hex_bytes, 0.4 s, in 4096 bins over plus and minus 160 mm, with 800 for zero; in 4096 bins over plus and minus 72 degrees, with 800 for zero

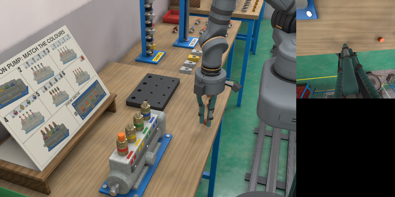R 186 711 910, 0 100 0, -32 0 95, 17. Base. Camera 1512, -2 56 83, 100 3 0

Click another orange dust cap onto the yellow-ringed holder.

AF16F4492800800800EC8800800800
